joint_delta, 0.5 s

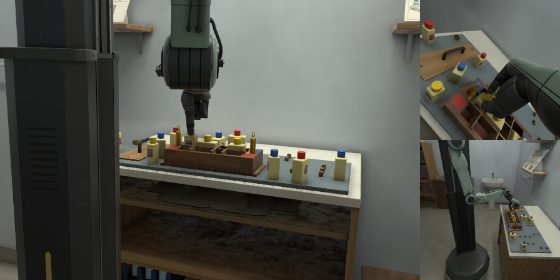R joints -90 4 97 -2 -64 4, 65 534 120, 0 1 -100, 6 100 1, 7, tips 19 37 148, 21 71 150, 8 54 77, -14 51 68. Torso joints 808. Base. Camera 113 -706 327, 1 98 -19, 100 0 3

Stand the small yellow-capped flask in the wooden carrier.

R501499471500531501493t501510497i502489497m500500500r500500500 B500500500
